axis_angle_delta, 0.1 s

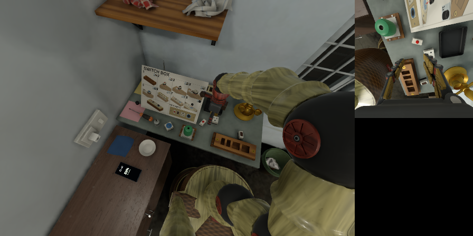R 431 105 157, -4 -6 -100, 97 -24 -3, 60. Base. Camera 36 209 854, 44 12 -89, 26 -97 0

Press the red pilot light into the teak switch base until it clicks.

position: 0.9 0.5 0.2; rotation: 0.18 -0.23 -0.96 10.1
base: 0.0 0.0 0.0
